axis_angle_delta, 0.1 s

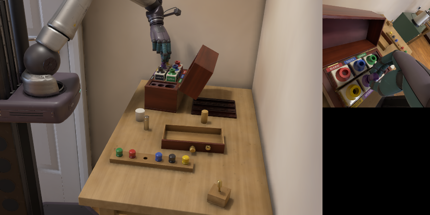R 469 309 174, 3 -2 -100, 28 -96 3, 14, tips 14 33 124, 24 62 126, 6 62 125, -10 43 56, -22 42 51. Base. Camera 443 -1122 667, 1 89 -45, 100 0 3

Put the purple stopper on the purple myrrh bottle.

position: 0.0 -0.1 -0.6; rotation: -0.95 0.06 0.31 0.2; gripper: 0.0; thumb: 0.1 1.3 -0.4; index: -0.1 -0.7 -0.2; middle: 0.0 -0.7 -0.3; ring: -0.1 0.0 0.0; little: 0.0 0.0 0.1
base: 0.0 0.0 0.0
